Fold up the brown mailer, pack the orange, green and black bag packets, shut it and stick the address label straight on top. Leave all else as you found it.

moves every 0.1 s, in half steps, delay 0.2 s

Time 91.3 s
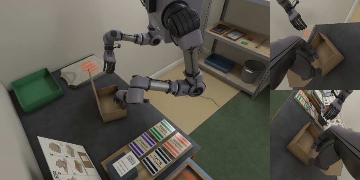C545 R442702504471594480534490406026t515526624i522567625m505567625r487567622l468568609e523671553 L468702423464593499527509404026t515474624i522433625m505433625r487432621l467432609e565670424

B446476475
B447477475
B452479478
B460483482
B473488488
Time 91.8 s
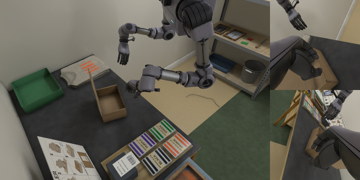C545 R467703529470594483526490404026t515526624i522567625m505567625r487567622l468568609e550671570 L486702446465594502519509402026t515474624i522433625m505433625r487432621l467432609e581670439

B488494494
hold
hold
hold
hold
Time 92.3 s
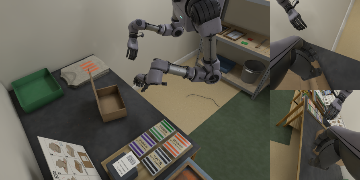C545 R479703540469594484522490403026t515526624i522567625m505567625r487567622l468568609e564671578 L495702456465594503515509402026t515474624i522433625m505433625r487432621l467432609e590670445

hold
hold
Lt500501500i500497500
Lt500512502i502483500m500492501r500497501
Lt499534500i504462495m500473499r498483501l498491500
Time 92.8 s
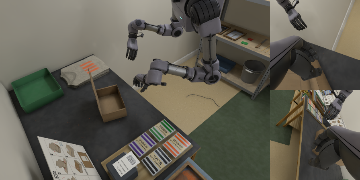C545 R479703539469594484522490403026t515526624i522567625m505567625r487567622l468568609e564671578 L495702456465594503515509402026t515474624i522433625m505433625r487432621l467432609e590670445

Lt500553489i505448485m500452491r496462496l494474496
Lt501547484i505456482m500450484r495446485l491456484
Lt501531482m500462481r495455481l491459478
Li501488491l494474481
Lm500492493r499489491
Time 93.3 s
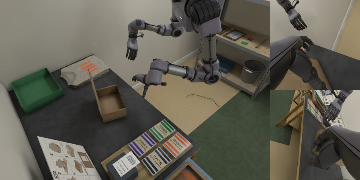C545 R479703539469594484522490403026t515526624i522567625m505567625r487567622l468568609e564671578 L495702456465594503515509402096t515523618i528380613m505387618r484395618l462405605e590670445

Li500497497m500497498l498493492
L490502489500498496500t500502499
L465508462500494487500
L440514436499492480500
L430516424499492476500
